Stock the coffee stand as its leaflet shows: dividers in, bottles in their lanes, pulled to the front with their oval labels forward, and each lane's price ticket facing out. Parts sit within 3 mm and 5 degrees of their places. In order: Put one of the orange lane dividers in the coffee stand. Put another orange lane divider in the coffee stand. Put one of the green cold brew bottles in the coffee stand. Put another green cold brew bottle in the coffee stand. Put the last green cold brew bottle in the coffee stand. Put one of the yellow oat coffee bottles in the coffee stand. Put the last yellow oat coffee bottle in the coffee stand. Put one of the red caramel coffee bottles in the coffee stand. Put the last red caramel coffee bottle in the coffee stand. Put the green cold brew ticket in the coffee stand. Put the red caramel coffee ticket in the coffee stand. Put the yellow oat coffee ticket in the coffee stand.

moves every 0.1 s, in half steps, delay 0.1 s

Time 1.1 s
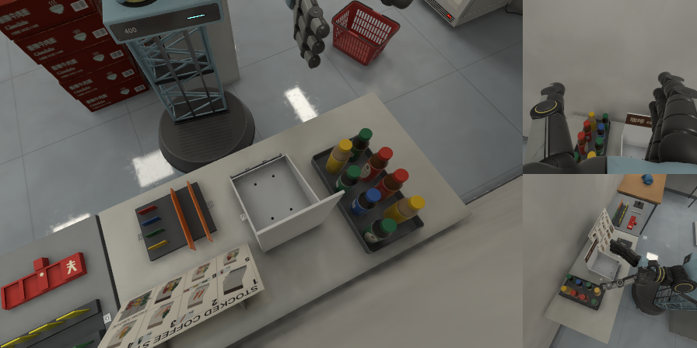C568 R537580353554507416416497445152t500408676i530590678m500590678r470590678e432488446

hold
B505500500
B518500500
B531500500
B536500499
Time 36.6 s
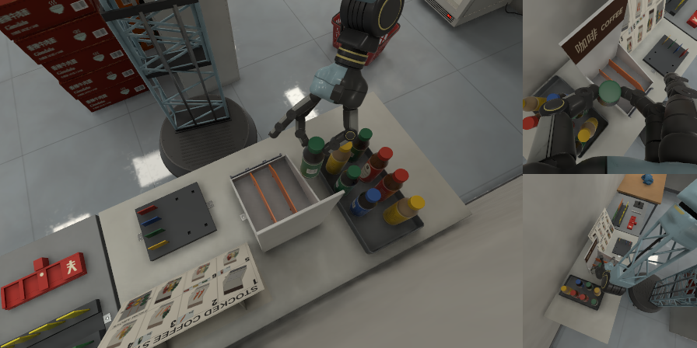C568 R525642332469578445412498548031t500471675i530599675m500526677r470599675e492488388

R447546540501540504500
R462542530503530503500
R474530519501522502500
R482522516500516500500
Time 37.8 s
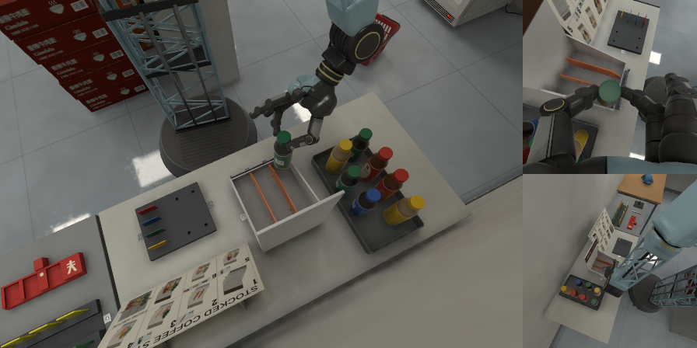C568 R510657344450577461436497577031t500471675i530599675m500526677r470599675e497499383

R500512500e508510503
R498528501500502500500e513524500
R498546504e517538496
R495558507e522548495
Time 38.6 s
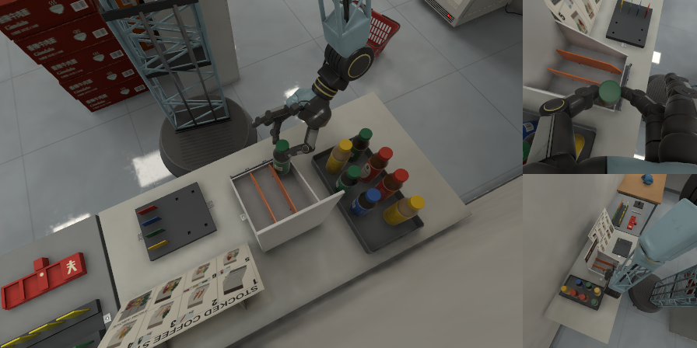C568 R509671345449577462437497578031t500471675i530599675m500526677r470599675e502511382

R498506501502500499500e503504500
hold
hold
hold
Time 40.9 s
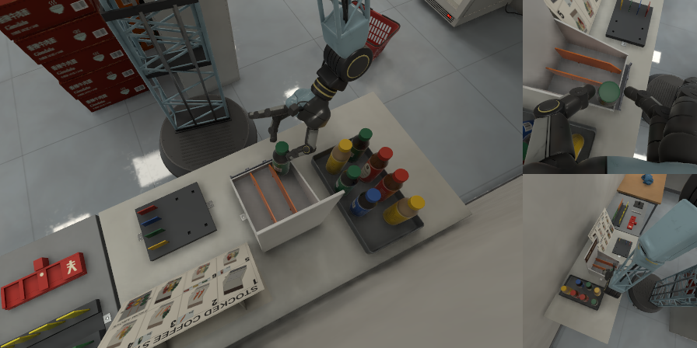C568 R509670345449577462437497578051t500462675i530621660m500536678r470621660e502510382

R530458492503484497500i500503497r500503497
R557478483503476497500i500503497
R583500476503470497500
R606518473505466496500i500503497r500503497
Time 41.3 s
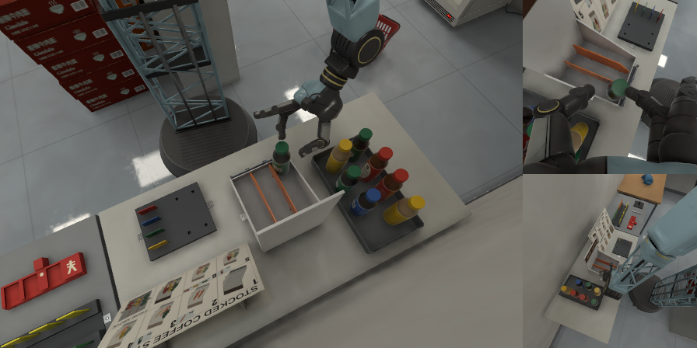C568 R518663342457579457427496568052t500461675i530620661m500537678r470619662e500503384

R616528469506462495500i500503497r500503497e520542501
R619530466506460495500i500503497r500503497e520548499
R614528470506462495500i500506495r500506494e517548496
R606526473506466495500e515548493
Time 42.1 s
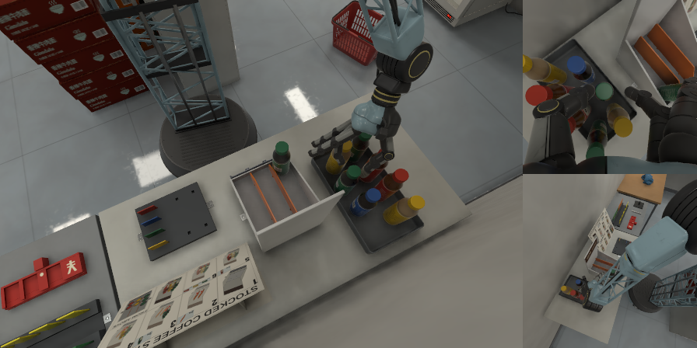C568 R560673331481585450404495528052t500461675i530622660m500537678r470619662e505521381

Ri500505496
R500500500
Ri500502498
hold
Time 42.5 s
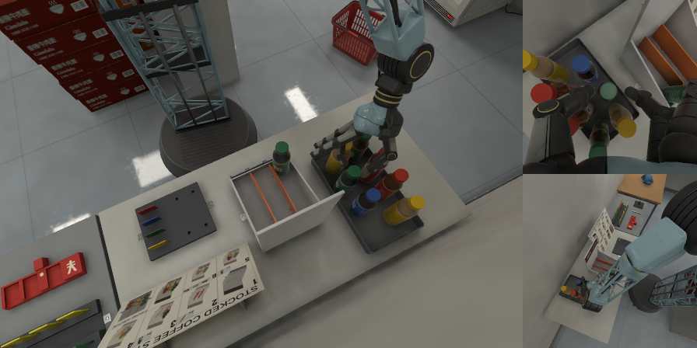C568 R561673331483585450404496527052t500461675i530625657m500537678r470619662e506522381

hold
R499510498
R499524498
R499538498499498498500
R499544498
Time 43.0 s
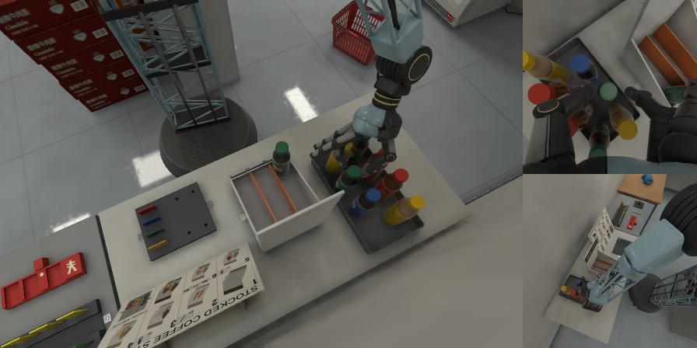C568 R561676331483585450404496527052t500461675i530625656m500537678r470619662e506524381

R500536500
R500526500
R500512500
hold
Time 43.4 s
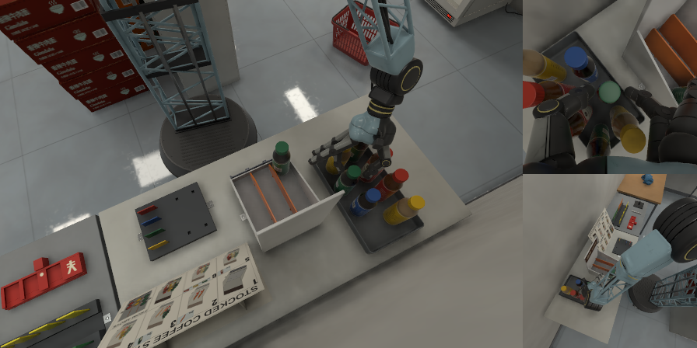C568 R561684330484585449403497526052t500461675i530625656m500537678r470619662e508530381

hold
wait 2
Rt500503500m500497500
Rt500506500m500493500
Rt500509500m500490500
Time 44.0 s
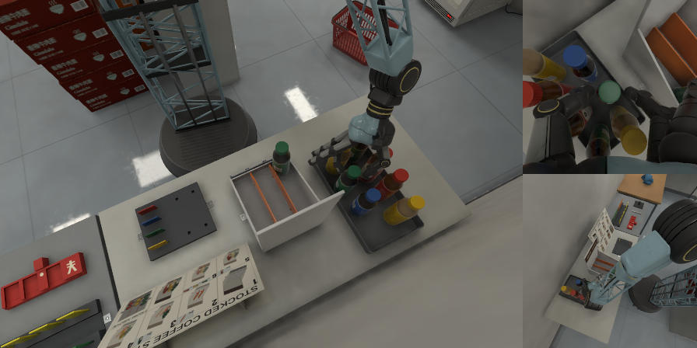C568 R561684330484585449403497526050t500462675i530625656m500535678r470619662e508531381

Rm500494500
Rt500505499i500497502m500492498r500505496
Rt500512497i500493506m500482494r500502499
Rt500519494i500493506m500472489r500497502
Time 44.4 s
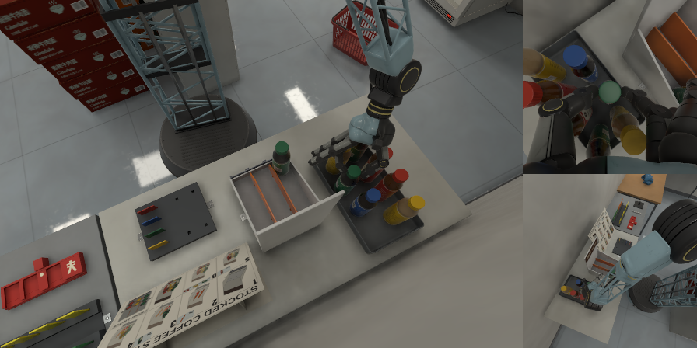C568 R561684330484585449403497526034t500469675i530623658m500527677r470620661e508531381

Rt500520494i500492506m500471489r500492506
R500492500t500520493i500492506m500471488r500492506
R500482500t500520493i500492506r500492506
R498466501i500492505m500470488r500492505
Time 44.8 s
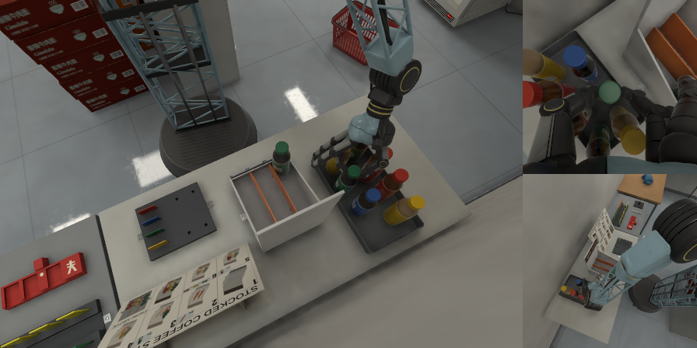C568 R561683330484585449403497526031t500471675i530614666m500526677r470613666e508530381

R498452501500498500500i500492505r500492505
R493438501500490500500i500492505r500493504e487440506
R477436501501480502500i500492505r500493504e479420510
R459434501500468500500i500492504e471406509
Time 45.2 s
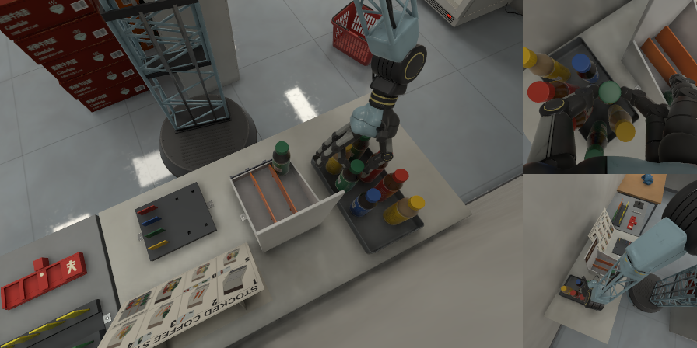C568 R560673330487585448402497520031t500471675i530604672m500526677r470604672e506521382

R439432500500458500500
R432438501500458500500i500496502r500497501e464400523
R435450498501462502500i500497501e472418529
R443460501500466503500i500497501r500497501e472434519
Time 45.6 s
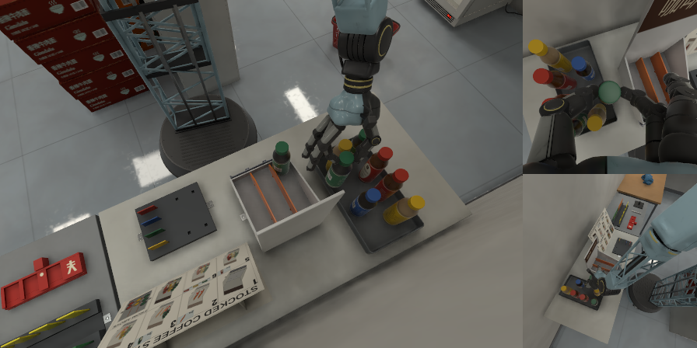C568 R547660330503585447400497491031t500471675i530597675m500526677r470599675e499500385

R443464501500466503500r500496501e457444492
R441468498501466502500e437450464
R439468497500468500500e427456452
R442470497500468500500e423460450
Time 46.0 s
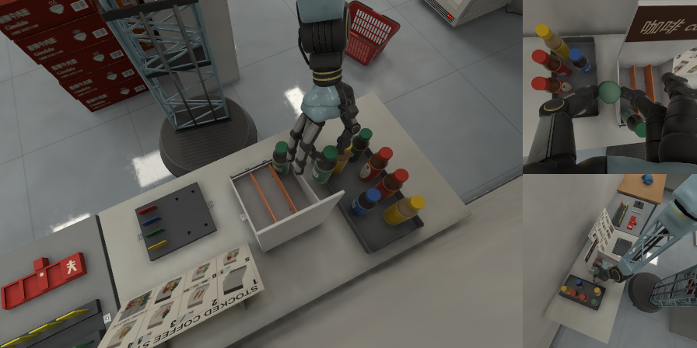C568 R535652330515585449406496465031t500471675i530594676m500526677r470594676e489487384

R443476499502464499500e416468445
R442482497502462499500e410478438
R444490496502462499500
R449506496500460500500
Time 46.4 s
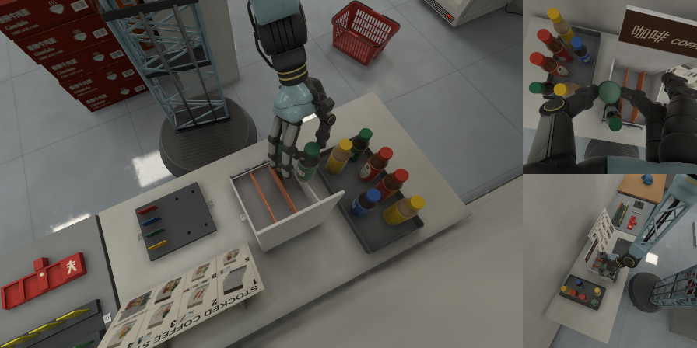C568 R523648331528585455419496441031t500471675i530594676m500526677r470594676e471480373

R458520497500462500500
R468524496502472499500
R479524494502480499500
R489520496502484499500
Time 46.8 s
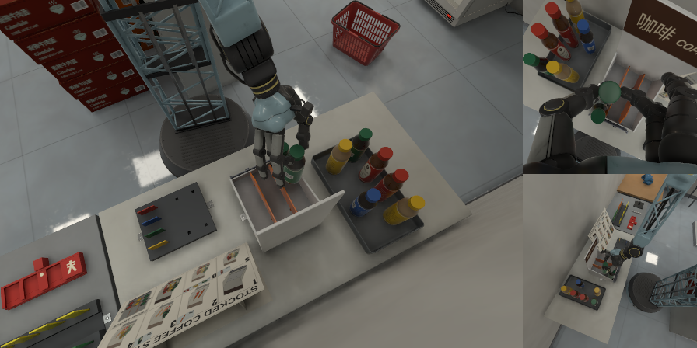C568 R515652331538585464436496423031t500471675i530594676m500526677r470594676e455482359

R494516500502490499500
R497510500500494500500
R497506500
hold
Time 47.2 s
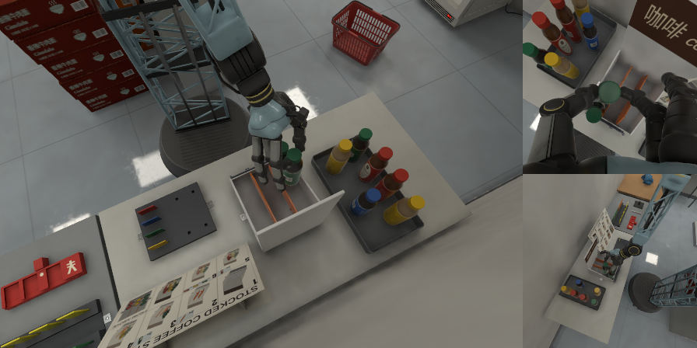C568 R514656330540585467442496419031t500471675i530594676m500526677r470594676e451486354

R498500501500500497500
R498500501
hold
hold
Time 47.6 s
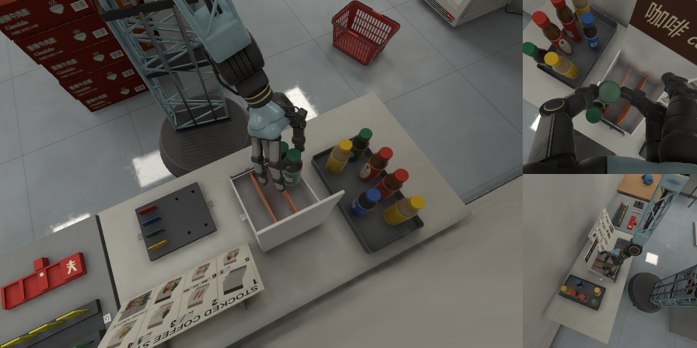C568 R514656330541585467442497419031t500471675i530594676m500526677r470594676e450487352

R500512503
R497528505
R495546507
R495558510
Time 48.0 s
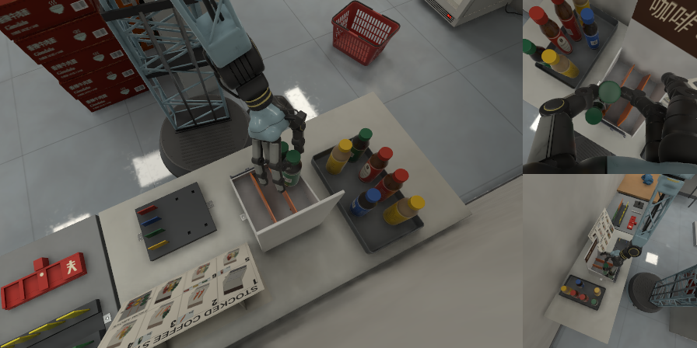C568 R514661331541585467442497419031t500471675i530594676m500526677r470594676e450490351

R495554510
R495544507
R497528503500498500500
R498516504
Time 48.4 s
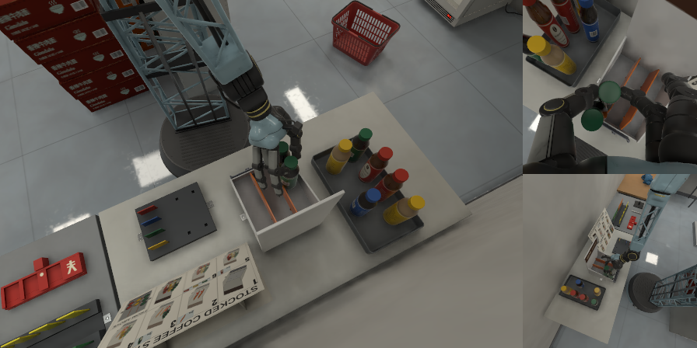C568 R513672333541585467442497418031t500471675i530594676m500526677r470594676e452502345

R498506501
hold
hold
Rt500515495m500478492
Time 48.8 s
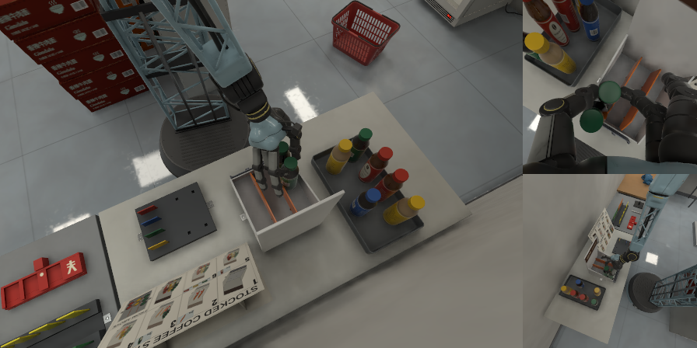C568 R513673333542585467443497418031t500471675i530594676m500526677r470594676e452504344

R500504503t500505499m500492498
Rt500499500m500500501
Rm500501500
Rt500499500
R498504501t500499500
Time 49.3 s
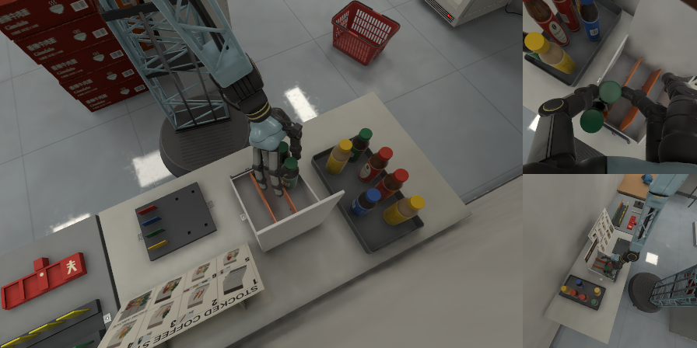C568 R513673333542585467443497418035t500470675i530594676m500528678r470594676e452504344

Rt500496500i500502499m500502500r500502499
Rt500494500m500504500
Rt500495500
Rt500498500i500508496r500508497
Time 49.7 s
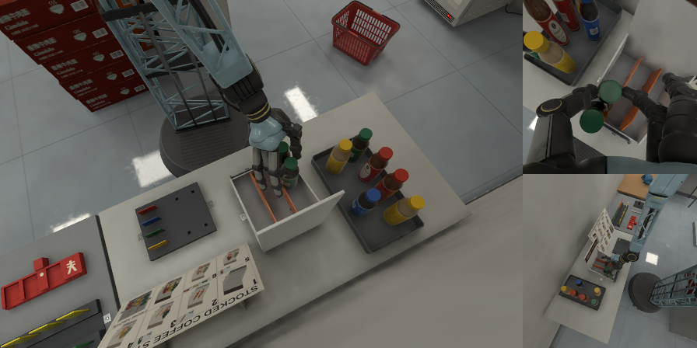C568 R513674333542585468443497418042t500466675i530596675m500531678r470595675e453504344

Ri500518490m500502500r500518490
Rt500499500i500520488r500520488
Rt500499501i500518488r500518488
Ri500512491r500511492
